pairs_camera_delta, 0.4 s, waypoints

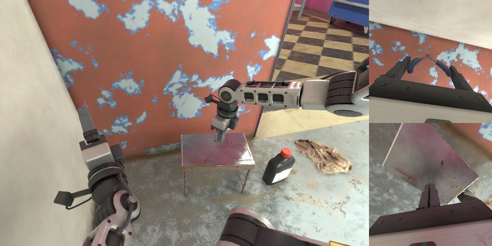R 139 56 761, -2 74 67, 60 -53 60, 2. L -217 13 464, -48 -70 53, 9 -64 -76, 97. Camera 838, -1 -76 -65

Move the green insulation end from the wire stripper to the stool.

R: position x=+54 y=+35 z=+45 rotation rx=-2.1 ry=-10.3 rz=-11.8 grip=-1 | L: position x=+0 y=+0 z=+0 rotation rx=+0.2 ry=-0.1 rz=+0.0 grip=-1
